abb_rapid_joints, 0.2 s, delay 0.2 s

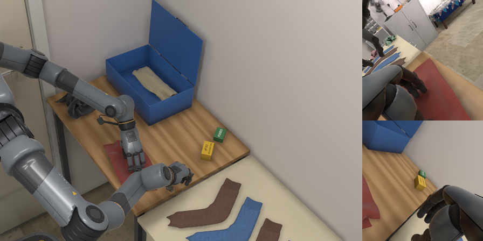R joints 18 73 -54 106 27 -23 46, 560 -290 895, 13 4 -99, 92 36 14, 30, tips 16 24 123, 26 70 124, 6 70 124, -15 71 121. L joints 45 22 -65 79 78 -52 -46, 495 -74 824, -2 -1 -100, 10 99 -1, 50, tips 17 -14 123, 27 -80 125, 6 -80 125, -16 -81 121. Torso joints 761. Base. Camera -69 -1134 2242, 42 57 -70, 84 -54 7
T_ROB_R: MoveAbsJ [18.5,72.7,-53.8,106.2,26.7,-23.0,45.6], vmax, fine, tool0;
T_ROB_R: g_MoveTo 29.9;
T_ROB_R: Set_thumb [16.5,23.5,123.3];
T_ROB_R: Set_index [25.6,69.5,124.3];
T_ROB_R: Set_middle [5.6,70.4,124.3];
T_ROB_R: Set_ring [-14.7,70.6,121.3];
T_ROB_L: MoveAbsJ [44.6,22.4,-65.3,79.1,77.6,-51.8,-46.5], vmax, fine, tool0;
T_ROB_L: g_MoveTo 49.5;
T_ROB_L: Set_thumb [16.9,-14.1,123.4];
T_ROB_L: Set_index [26.5,-79.7,124.6];
T_ROB_L: Set_middle [5.6,-80.4,124.6];
T_ROB_L: Set_ring [-15.6,-80.8,121.4];
Set_torso [760.8];
Set_base [0.0,0.0,0.0];

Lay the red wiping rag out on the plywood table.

T_ROB_R: g_MoveTo 30.3;
T_ROB_R: Set_thumb [16.4,22.9,124.0];
T_ROB_R: Set_index [25.7,69.5,124.4];
T_ROB_R: Set_middle [5.6,71.2,124.3];
T_ROB_R: Set_ring [-15.0,70.7,121.3];
T_ROB_L: MoveAbsJ [44.5,21.8,-65.5,78.0,77.9,-51.5,-47.5], vmax, fine, tool0;
T_ROB_L: Set_thumb [17.0,-13.8,123.4];
T_ROB_L: Set_index [26.6,-79.5,124.8];
T_ROB_L: Set_middle [5.6,-80.2,124.6];
T_ROB_L: Set_ring [-15.9,-81.1,121.4];
Set_base [-0.2,0.0,0.0];
